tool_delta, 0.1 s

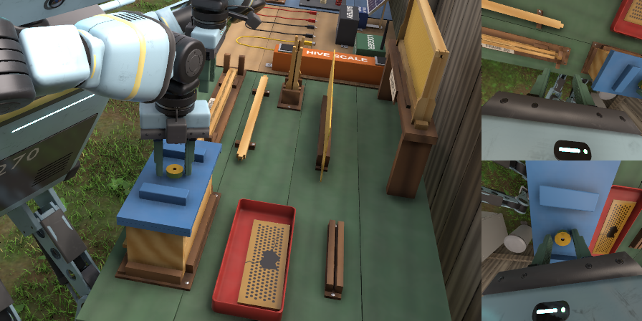R -76 547 759, -1 100 0, 98 1 18, 38. L -32 493 996, 0 100 -1, -17 -1 -99, 44. Base. Camera 698, 4 57 82, 100 -8 0

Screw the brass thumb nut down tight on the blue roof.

R498502501499500448500 L500500500 B500500500
